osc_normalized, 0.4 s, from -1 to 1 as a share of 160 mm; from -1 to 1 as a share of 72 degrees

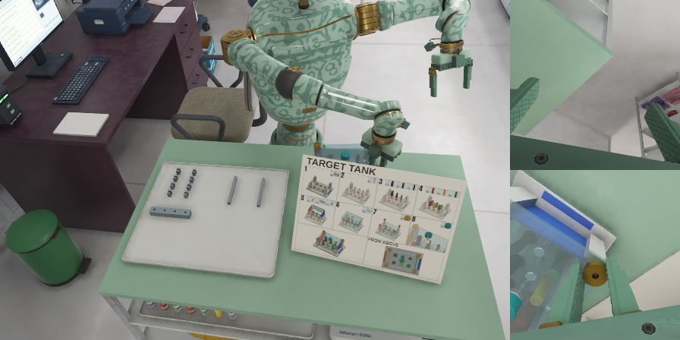R 564 62 114, 0 0 -100, 87 49 0, 24. L 428 378 231, 38 0 -92, 0 100 0, 110. Base. Camera 1312 -477 1056, -67 13 -73, 28 96 -8

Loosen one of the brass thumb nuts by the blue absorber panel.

[0.004, 0.000, 0.005, 0.002, 0.000, 0.225, 0.99, 0.000, 0.000, 0.000, 0.000, 0.000, 0.000, -1.00, 0.000, 0.000, 0.000]
